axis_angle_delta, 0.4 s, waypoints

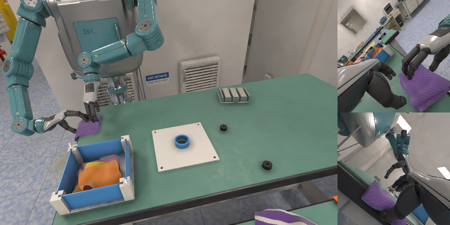R 394 -129 14, 3 77 -64, 2 64 77, 70, tips 15 4 124, 21 89 125, 4 89 125. L 393 -55 57, 0 1 -100, -100 3 0, 62, tips 15 -9 124, 21 -85 125, 4 -85 125. Base. Camera 1102 175 503, -81 10 -57, 18 98 -8

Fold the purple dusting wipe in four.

right position: 0.0 0.0 0.0; thumb: 0.0 0.0 0.0; index: 0.0 0.0 0.0; middle: 0.0 -0.1 0.0
left position: 0.1 -1.1 -2.5; rotation: -0.21 -0.03 0.98 1.9; thumb: 0.0 0.0 0.0; index: 0.0 0.0 0.0; middle: 0.0 0.0 0.0
